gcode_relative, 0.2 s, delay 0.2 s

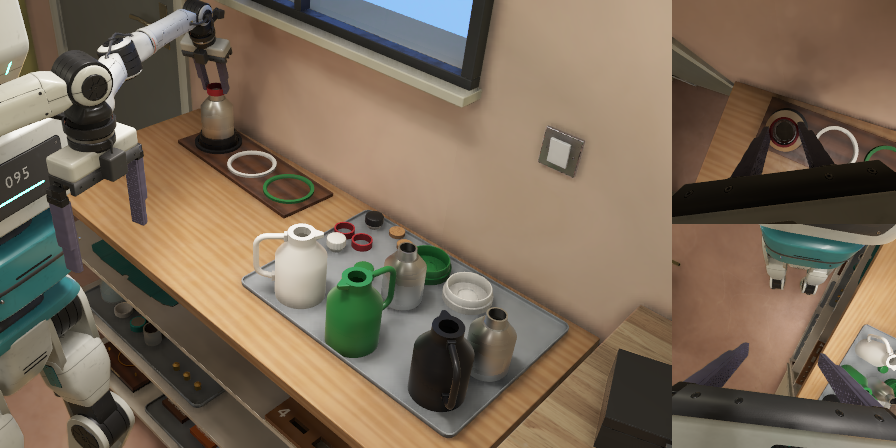R 371 -35 435, 0 0 -100, 0 100 0, 128. L -121 898 197, -6 33 -94, 98 18 0, 51. Base. Camera 1063 -668 1107, -36 73 -58, 88 47 5

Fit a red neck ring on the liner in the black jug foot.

T2 G91 G1 X-0.6 Y0.3 Z-8.6 A0.0 B0.0 C0.0 S41.9
